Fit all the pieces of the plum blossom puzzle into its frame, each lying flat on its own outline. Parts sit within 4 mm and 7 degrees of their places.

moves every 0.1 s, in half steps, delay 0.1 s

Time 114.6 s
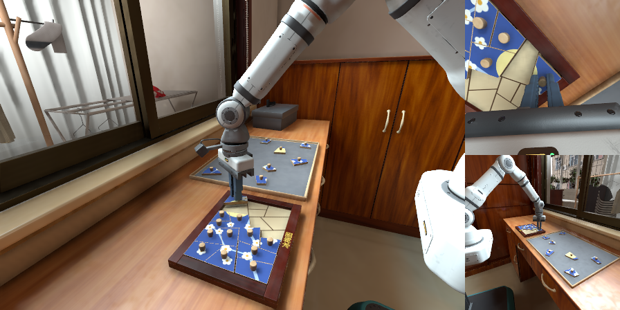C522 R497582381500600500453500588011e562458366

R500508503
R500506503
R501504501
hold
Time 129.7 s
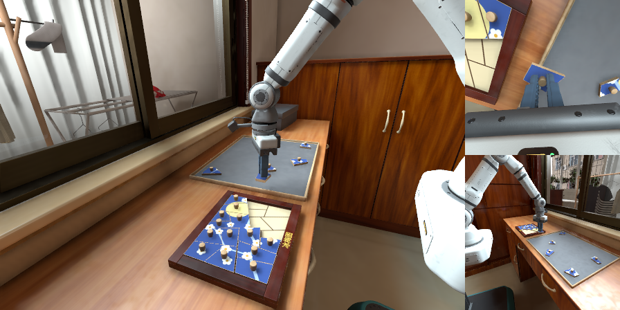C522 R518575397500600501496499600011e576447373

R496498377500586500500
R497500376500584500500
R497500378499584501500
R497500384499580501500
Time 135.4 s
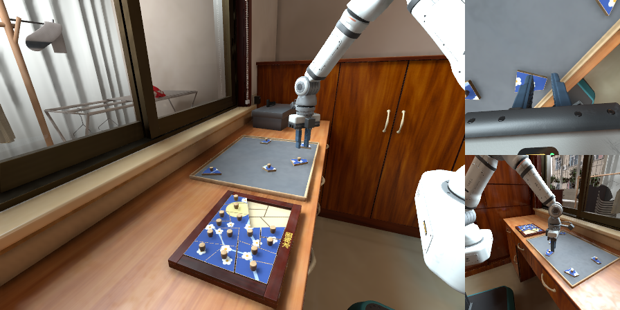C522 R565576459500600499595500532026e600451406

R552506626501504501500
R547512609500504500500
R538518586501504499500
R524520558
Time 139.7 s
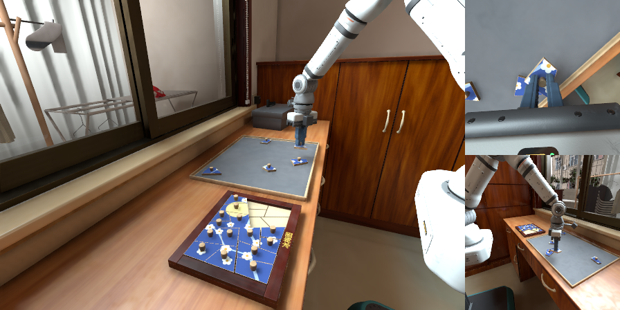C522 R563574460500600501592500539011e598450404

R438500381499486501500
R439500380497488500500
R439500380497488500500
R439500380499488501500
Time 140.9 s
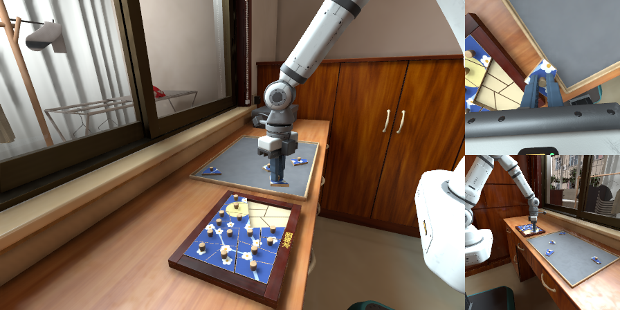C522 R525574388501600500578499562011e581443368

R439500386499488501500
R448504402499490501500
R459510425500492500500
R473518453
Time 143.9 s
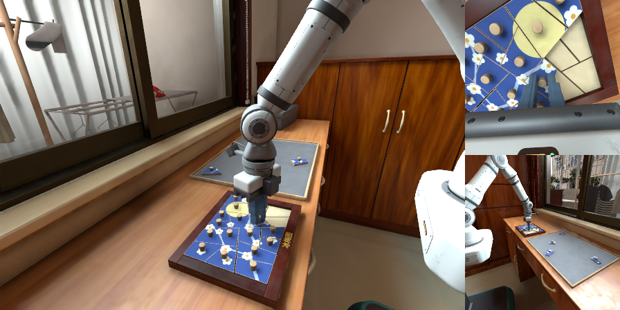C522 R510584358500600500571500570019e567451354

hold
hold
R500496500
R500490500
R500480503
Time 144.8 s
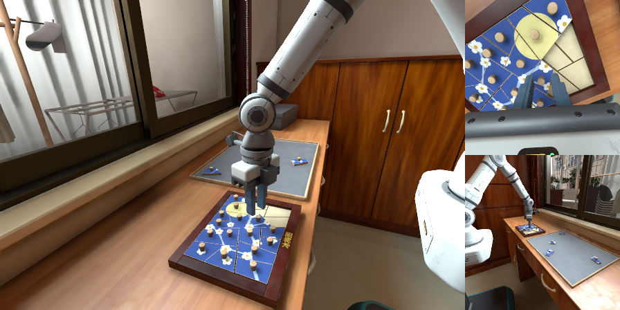C522 R508577362499600500575500566026e570449355

R455492599500546497500
R449498610501552499500
R446500616500554500500
R448500617501554501500
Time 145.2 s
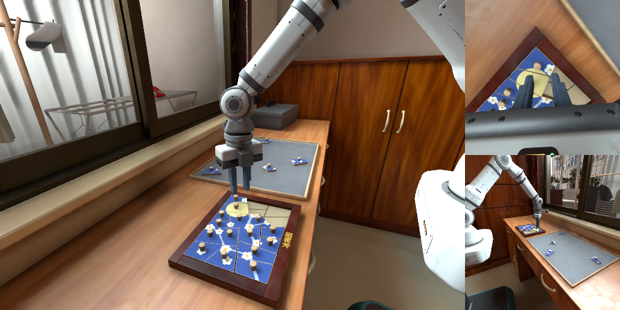C522 R499576382500600500592500539026e566453364

R449500616501552501500
R448500615501552501500
R446500616500554500500
R448500615500554500500
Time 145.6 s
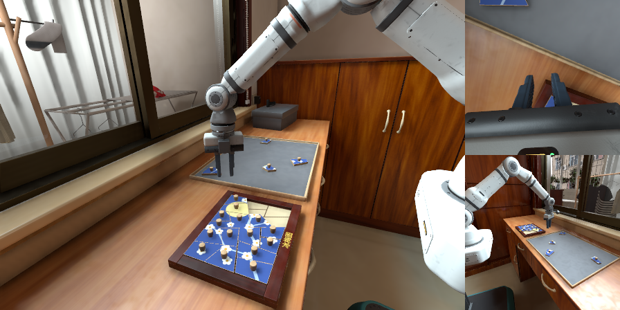C522 R488576406500600500600500503026e561463377

R449504613500552500500
R455510602503546500500
R462518583503538500500
R473520558501526501500
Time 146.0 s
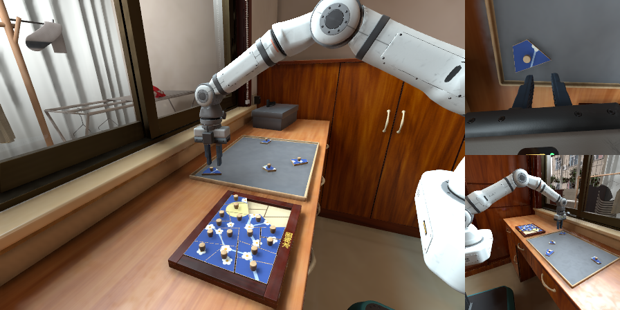C522 R479577428501600500595499468026e555478388

R484518530501514501500
R494512511501506501500
R499506501
hold
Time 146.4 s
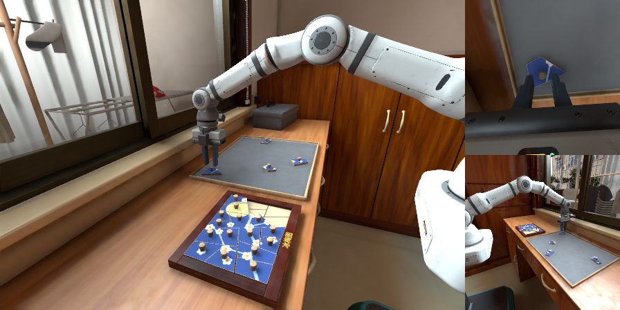C522 R476580433500600500591500459026e552487393

hold
hold
R500504500
R500512500
R500518500
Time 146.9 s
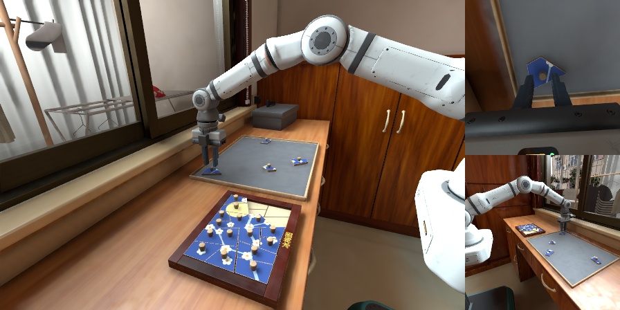C522 R476581433500600500591500459026e552487393

R501522499
R503520500
R501516501
R500508500
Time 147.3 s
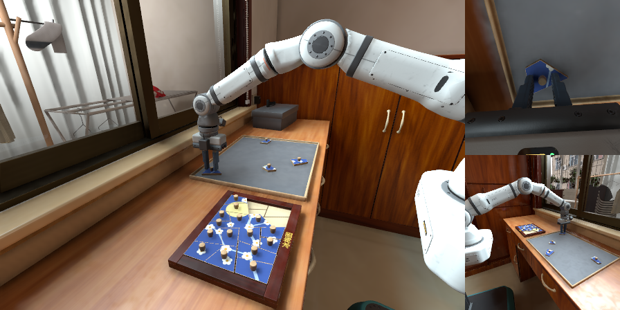C522 R476585433500600500591500459026e551488393

hold
hold
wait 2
R500498500500500500474
hold
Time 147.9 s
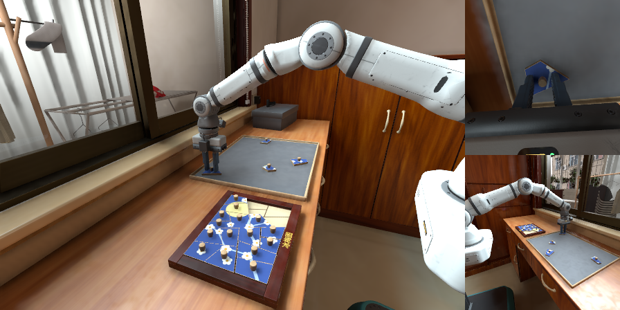C522 R476586433500600500591500459026e551489393

hold
hold
hold
hold
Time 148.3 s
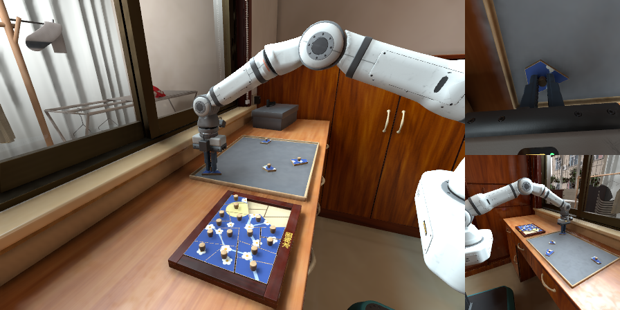C522 R476586433500600500591500459012e551489393

R500496500
R500488500
R503474497500496500500
R507462490500490500500
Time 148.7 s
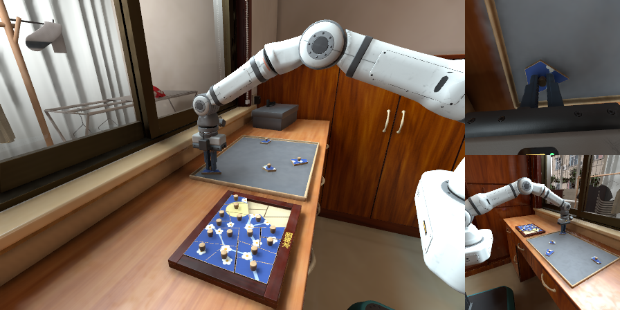C522 R476584433500600500591500459011e551489393

R514458477500472500500
R525458460500452500500
R537468443499432499500
R545478429499416499500
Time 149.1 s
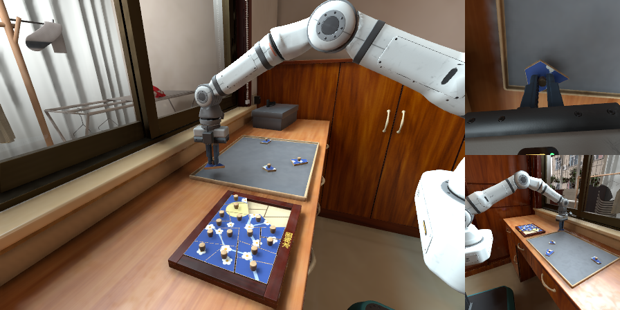C522 R479576428500600501598501482011e554480390

R547492422499408499500
R548496421500404500500
R548498421500404500500
R549498422500404500500
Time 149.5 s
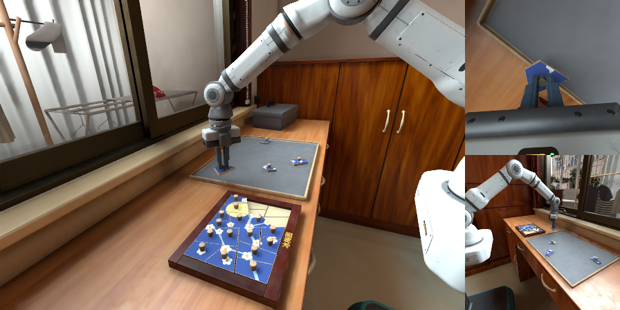C522 R489575413500600501589500545011e560466382

R549500422499404499500
R549500422499404499500
R548500421499404499500
R548498421497404500500
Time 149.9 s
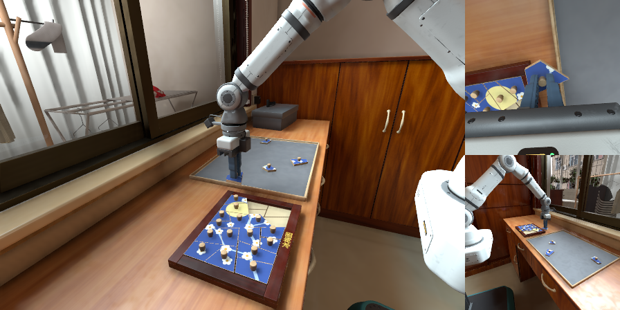C522 R497575399500600501550499587011e565457374

R549498422497404500500
R549500422500404500500
R549500422500404500500
R548500421499404499500
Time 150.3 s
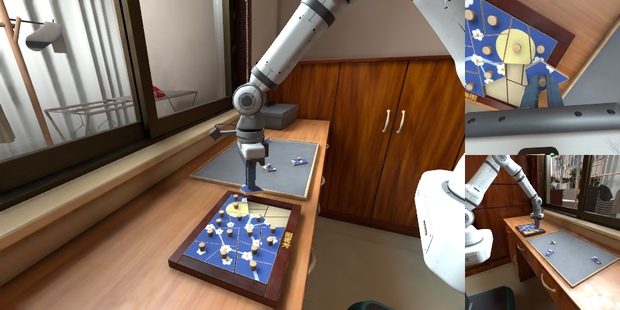C522 R508575381500600501477499597011e571450366

R548498424499406499500
R547500425500408500500
R540502435500420500500
R531510449499440499500
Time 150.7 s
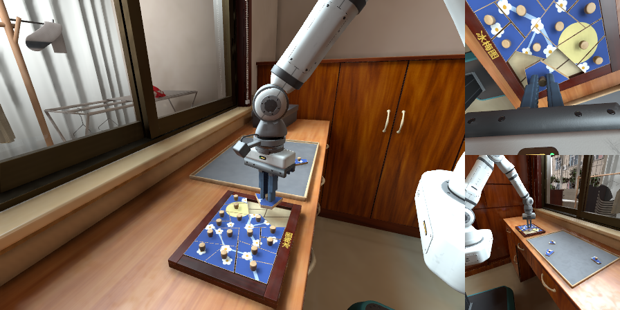C522 R518575365500600501422499563011e576444358

R520518469499462499500
R510526484497480500500
R504524496
R500522500
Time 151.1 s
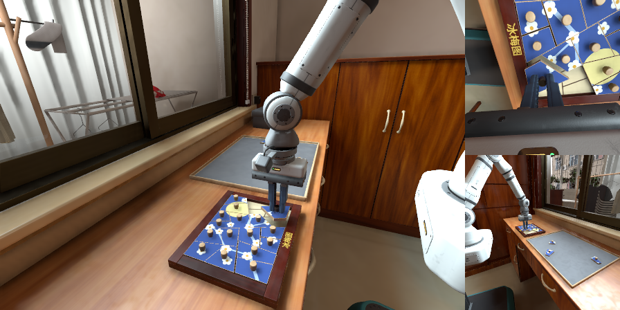C522 R521579360500600500409500542011e576444355

R500514500
R500506500501500501500
hold
hold
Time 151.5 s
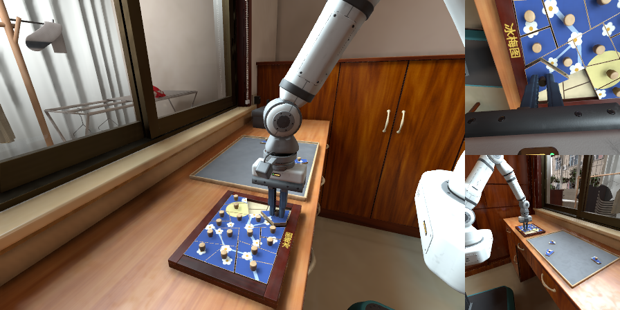C522 R521581360500600500409500543011e574446355

hold
R500500500
R500502500
R500506500
R500508500
R500510500
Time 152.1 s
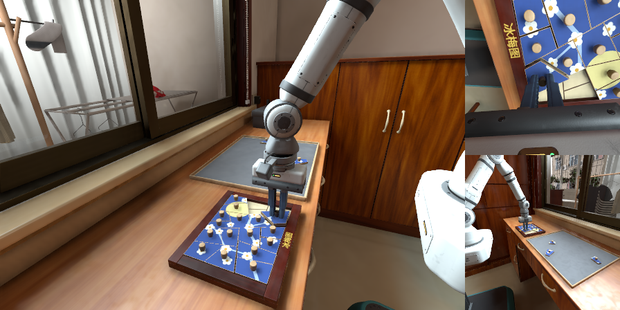C522 R521582360500600500409500543011e574446355

R500508497
R500508497
R500504497
hold
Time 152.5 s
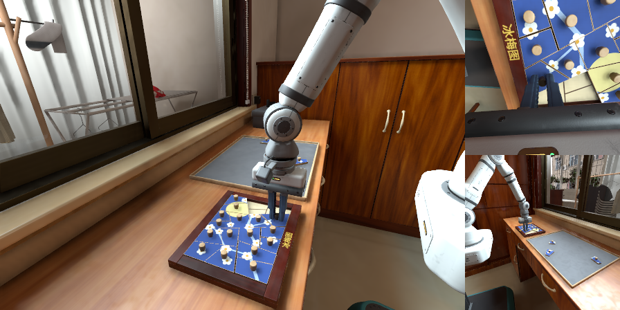C522 R521584359500600500410500543011e572447355

hold
R500502500500500500515
hold
hold
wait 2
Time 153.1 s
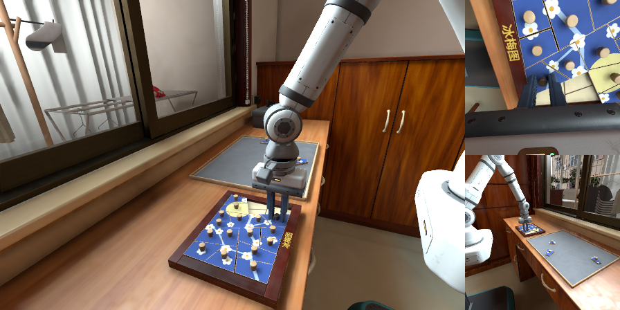C522 R521584359500600500410500543022e572447355

R500498500
R500494500
R500486500
R503476506500502500500
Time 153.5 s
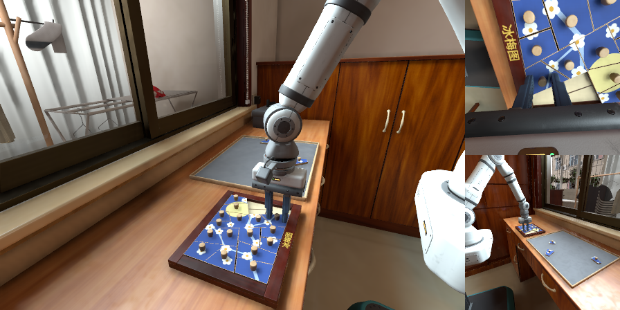C522 R521583359500600500410500543026e572447355

R507466513500506500500
R516466533500514500500
R527472561500526500500
R538482589499538499500
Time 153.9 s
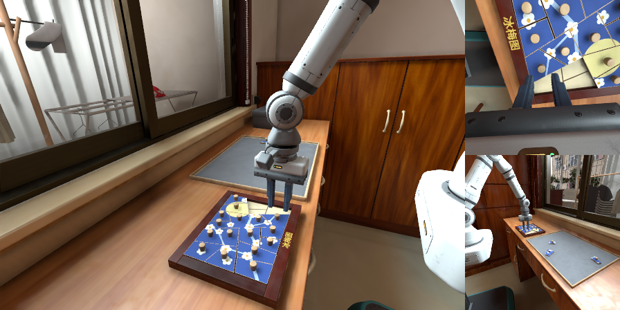C522 R523577364499600500412499548026e577443356

R545492607499548499500
R551498616501552499500
R552500620501552499500
R552498623501552499500
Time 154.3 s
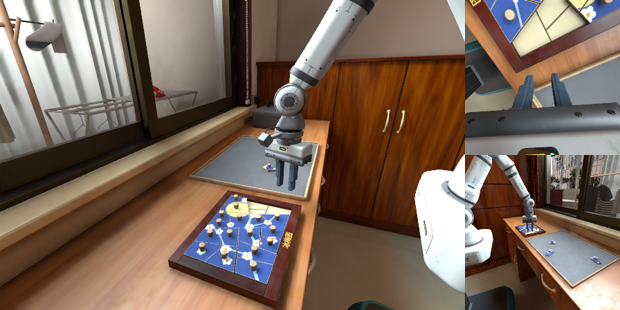C522 R532576385500600500433500574026e583441366

R552500623501554499500
R554500622503554500500
R554500622503554500500
R552500623501554499500
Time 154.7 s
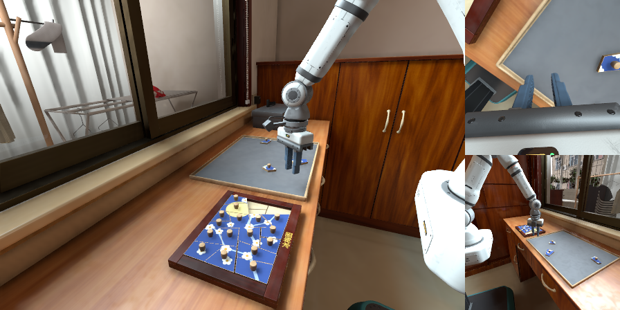C522 R543576410500600500465500594026e588441378

R552500623501554499500
R551502622501552499500
R550506617501550499500
R543512605501544499500
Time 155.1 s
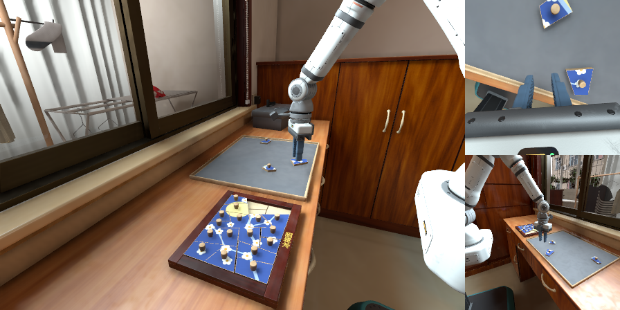C522 R554576434500600499501501600026e593444390

R535520583501536499500
R524522555503524500500
R513518530503514500500
R503512511
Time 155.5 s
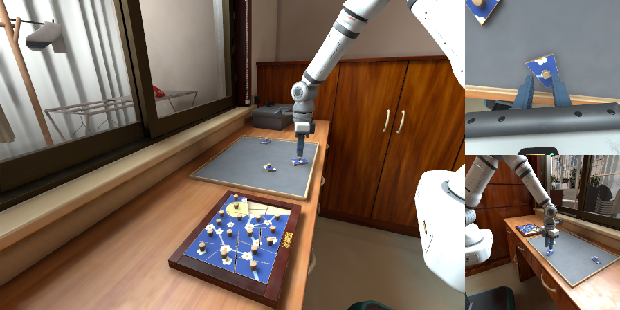C522 R560579449500600500523500597026e596449401

R500506503
hold
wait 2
R500504500
R500510500
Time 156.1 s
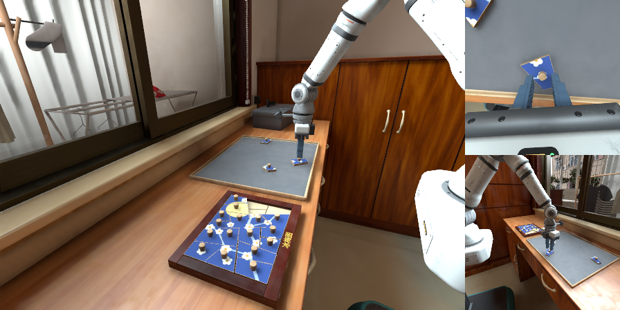C522 R560581450500600501524499597026e595450402

R500518500
R500522500
R500520500
R501514499
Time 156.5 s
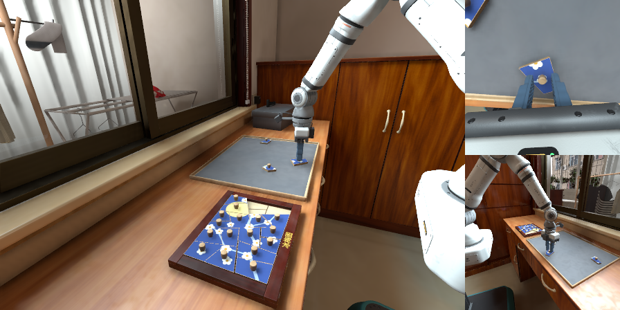C522 R560584450500600501524499597026e594452403

hold
R500502500
hold
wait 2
R500500500500500500474
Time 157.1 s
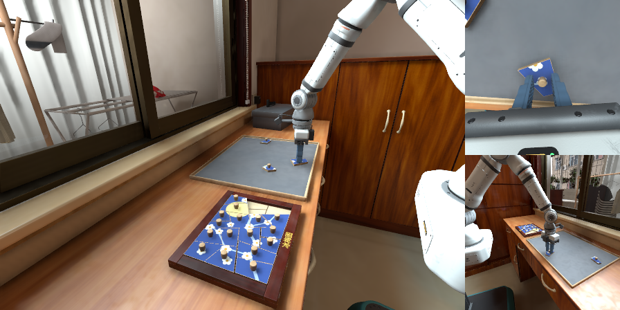C522 R560586450500600501524499597026e593453404

hold
hold
hold
hold
hold
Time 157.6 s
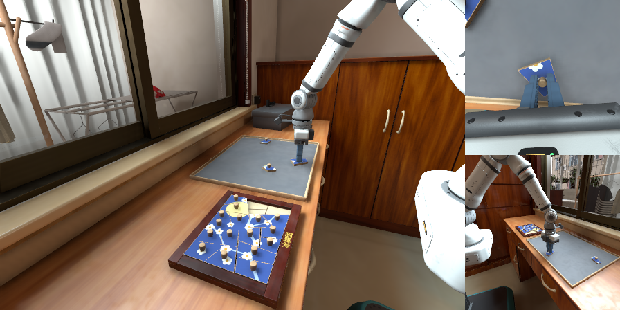C522 R560586450500600500524499597012e593453405

R500494500
R500486500
R497474494
R494464486500502500500
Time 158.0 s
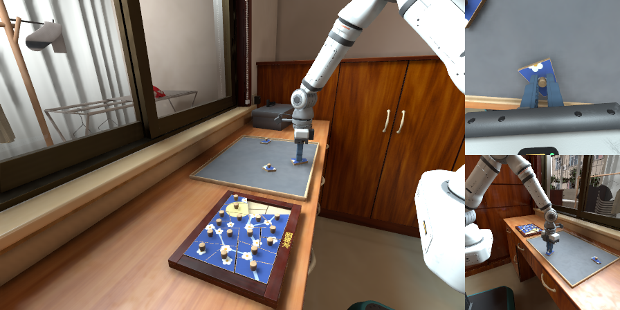C522 R560585450500600501524499597011e594452404

R484458462500506500500
R472458435500510500500
R456466408499512499500
R448478388497514500500
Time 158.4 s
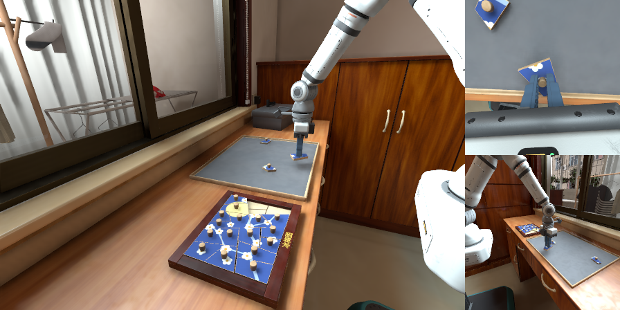C522 R557577443500600501528499596011e595447397

R443490378497516500500
R442496374500518500500
R440500373500518500500
R440500373499518501500
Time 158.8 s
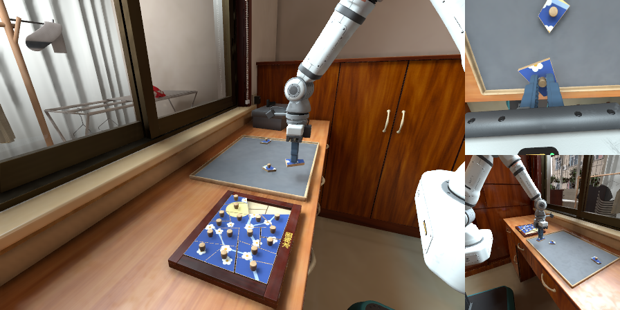C522 R546574420501600501538499592011e591442383

R440500373499518501500
R439500374499518501500
R440502376500518500500
R442500380499516501500
